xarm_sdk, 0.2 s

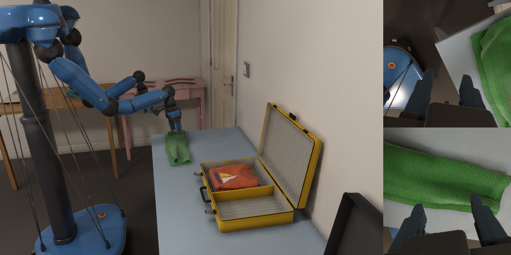R 604 -25 140, 13 -2 -99, 40 -91 7, 64. L 459 232 174, 16 0 -99, 82 -56 14, 39. Base. Camera 476 -1586 831, 13 91 -40, 99 -15 -4
right.set_servo_cartesian([604.1, -25.2, 139.9, 175.9, -6.5, 23.9])
right.set_gripper_position(578)
left.set_servo_cartesian([459.2, 232.5, 174.2, 172.2, -5.0, 56.4])
left.set_gripper_position(350)
base.move(0.0, 0.0, 0.0)

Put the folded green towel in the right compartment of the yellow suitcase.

right.set_servo_cartesian([607.0, -7.6, 142.6, 177.9, -4.2, 15.2])
left.set_servo_cartesian([445.0, 238.3, 179.9, 175.1, -6.4, 52.6])
